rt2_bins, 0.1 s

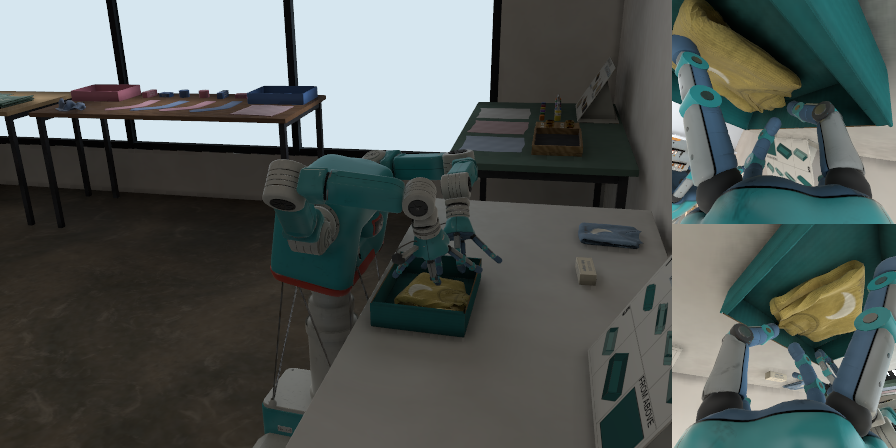R 426 -419 123, 14 30 -95, -11 95 28, 19, tips 0 -17 123, 96 0 109, 0 16 123, -92 0 112. L 448 -238 66, 18 -56 -81, 4 83 -56, 15, tips 0 14 123, 94 0 110, 0 -14 123, -94 0 111. Base. Camera 699 -1791 781, -33 88 -35, 94 34 -4

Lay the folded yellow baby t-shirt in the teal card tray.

0 128 128 128 128 128 128 216 128 128 128 128 128 128 128 128 128 128 128 128 128 129 129 128 128 128 225 128 128 128 129 128 127 128 128 128 128 128 128 128 128 128
